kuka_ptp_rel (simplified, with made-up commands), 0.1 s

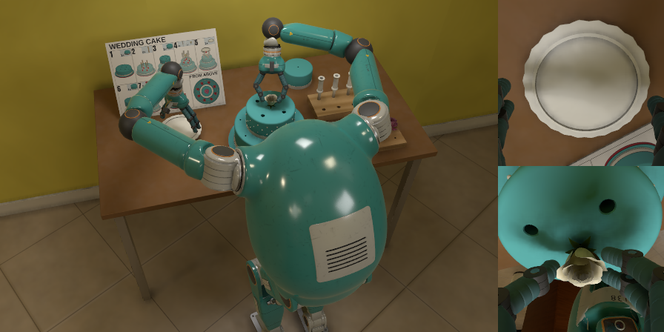R joints 108 52 -59 93 -61 102 5, 438 -67 933, -42 18 -89, -41 -91 1, 39, tips 0 -29 146, 12 27 147, -12 27 146. L joints 100 61 -71 81 -92 84 85, 596 235 785, 0 0 -100, 74 67 0, 126, tips 0 75 146, 12 -75 147, -12 -75 147. Torso joints 371. Base. Camera -763 486 2104, 61 -24 -76, -37 -93 0

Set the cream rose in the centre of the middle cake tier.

R: PTP_REL {A1 0.17, A2 -0.04, A3 0.04, A4 -0.32, A5 0.07, A6 0.21, A7 -0.13}
R: GRIP(45.1)
